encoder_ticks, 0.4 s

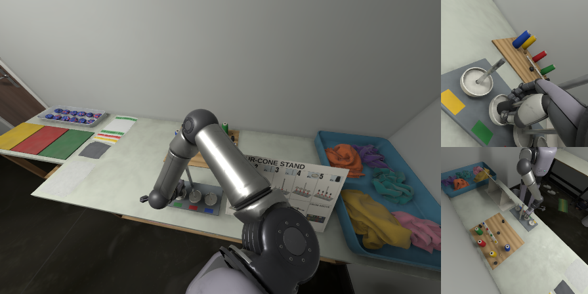R joints 106 17 33 108 65 70 -25, 455 -133 60, 1 -3 -100, 57 -82 3, 24, tips 13 21 105, 20 58 105, 5 58 105, -8 37 47. Torso joints 825. Base. Head -45 49. Camera 106 -57 716, 46 -47 -75, -71 -70 0
3250,2236,2427,3278,2789,2842,1758,24,13,21,105,20,58,105,5,58,105,-8,37,47,825,0,0,2048,1532,2602

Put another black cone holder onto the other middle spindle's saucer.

3250,2236,2428,3278,2789,2842,1758,32,13,17,104,20,61,105,5,62,105,-8,34,54,825,0,0,2048,1533,2601
